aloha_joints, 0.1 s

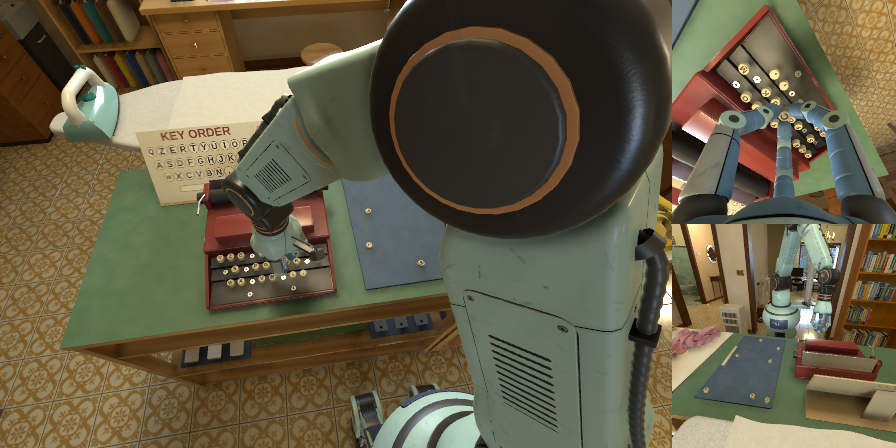R joints -38 21 114 -12 37 -66, 351 267 942, 6 -1 -100, -37 93 -3, 13, tips 0 -13 147, 13 7 147, -13 8 147. Torso joints 277. Base. Head -8 56. Camera 43 200 1515, 55 -8 -83, -14 -99 0
[-0.656, 0.366, 1.988, -0.203, 0.648, -1.145, 0.09, 0.000, -0.013, 0.147, 0.013, 0.007, 0.147, -0.013, 0.008, 0.147, 0.277, 0.000, 0.000, 0.000, -0.138, 0.980]

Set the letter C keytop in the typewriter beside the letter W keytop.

[-0.727, 0.412, 1.920, -0.210, 0.678, -1.121, 0.00, 0.000, -0.012, 0.146, 0.011, 0.006, 0.146, -0.011, 0.007, 0.146, 0.277, 0.000, 0.000, 0.000, -0.138, 0.978]
